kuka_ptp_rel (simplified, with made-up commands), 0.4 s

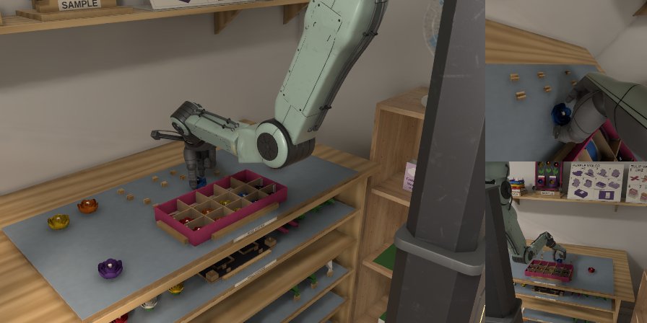R joints 8 17 73 -31 -69 59, 650 -169 896, 0 0 -100, 48 -87 0, 41, tips 20 15 148, 19 97 150, 8 53 90, -13 48 80. Torso joints 824. Base. Camera -256 697 1506, 59 -70 -41, -77 -64 0

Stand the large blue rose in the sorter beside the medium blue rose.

PTP_REL {A1 -0.02, A2 0.09, A3 -1.04, A4 -0.20, A5 0.79, A6 0.53}
GRIP(41.1)
